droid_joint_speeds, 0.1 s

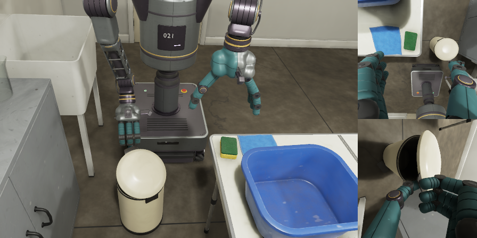R joints 15 91 -15 106 -9 -58 -14, 585 -217 464, 60 6 -80, 80 7 60, 0, tips 0 -1 233, 37 18 173, 0 18 173, -37 18 173. L joints -6 52 -5 84 -22 47 108, 776 161 902, 0 0 -100, 0 -100 0, 202, tips 0 120 232, 37 -117 234, 0 -117 234, -37 -117 234. Torso joints 122. Camera 1625 -122 1546, -76 10 -64, 8 99 7

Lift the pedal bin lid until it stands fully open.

[-0.20, -0.35, 0.07, 0.27, 0.05, 0.04, -0.04, 1.00, 0.000, 0.000, 0.000, 0.000, 0.000, 0.000, 0.000, 0.000, 0.000, 0.000, 0.000, 0.000, 0.00, 0.00, 0.00, 0.00, 0.00, 0.00, 0.00, 0.00, 0.000, 0.000, 0.000, 0.000, 0.000, 0.000, 0.000, 0.000, 0.000, 0.000, 0.000, 0.000, 0.000]
